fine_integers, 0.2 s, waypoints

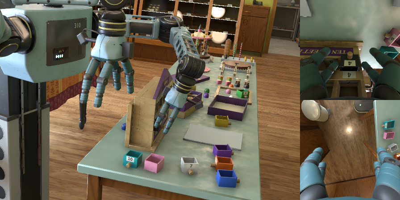R 482 -280 315, 0 0 -100, 0 100 0, 112, tips 19 -66 131, 19 66 131, -19 66 131, -19 -66 131. L 434 139 97, -31 -9 -95, 27 -96 1, 83, tips 19 50 131, 19 -50 131, -19 -35 131, -19 35 131. Base. Camera 949 -967 582, -44 84 -32, 87 49 9
48220,-28010,31507,5,-31398,-1,11170,1857,-6586,13115,1857,6572,13120,-1857,6572,13120,-1857,-6571,13121,43429,13924,9718,30219,4203,-4972,8313,1857,4950,13089,1857,-4983,13092,-1857,-3534,13110,-1857,3535,13120,0,0,0

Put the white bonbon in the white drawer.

48214,-28014,31511,4,-31400,8,11170,1857,-6583,13117,1857,6567,13123,-1857,6567,13123,-1857,-6567,13123,44091,14144,9873,30220,4202,-4977,7329,1857,4350,13089,1857,-4481,13092,-1857,-3902,13111,-1857,3904,13121,-9,19,1
